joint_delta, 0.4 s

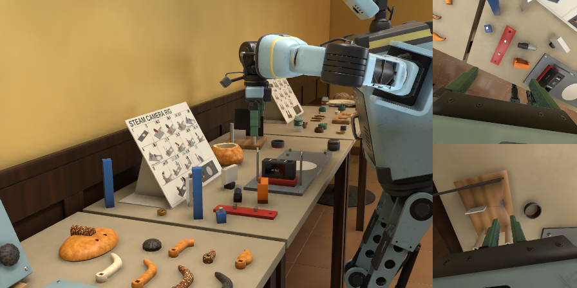R joints 104 72 -100 72 94 -82 93, 459 -588 996, 1 1 -100, -100 7 -1, 24. L joints 119 60 -99 112 100 -92 51, 420 306 1103, 0 0 -100, 0 -100 0, 110. Torso joints 499. Base. Camera 336 1707 1376, 14 -97 -22, -99 -14 -2

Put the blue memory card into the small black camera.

R448473456450528591501500 L502501501501501499500500 B500500500
